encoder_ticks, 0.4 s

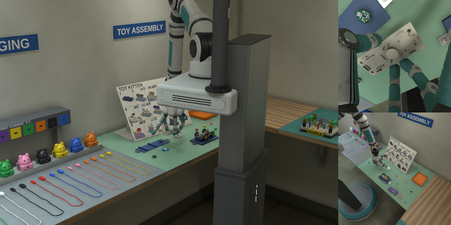R joints 44 55 116 2 9 150, 357 -289 80, 0 0 -100, -96 28 0, 35, tips 0 -43 147, 110 -36 132, 10 13 148, -9 13 148, -107 -34 135. Torso joints 871. Base. Camera -566 1475 811, 45 -84 -30, -88 -47 0
2553,2679,3365,2071,2148,3756,35,0,-43,147,110,-36,132,10,13,148,-9,13,148,-107,-34,135,871,0,0,2048

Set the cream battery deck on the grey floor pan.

2707,2682,3323,2045,2189,3601,20,0,-38,146,110,-36,132,8,9,146,-8,9,146,-109,-35,133,871,0,0,2048
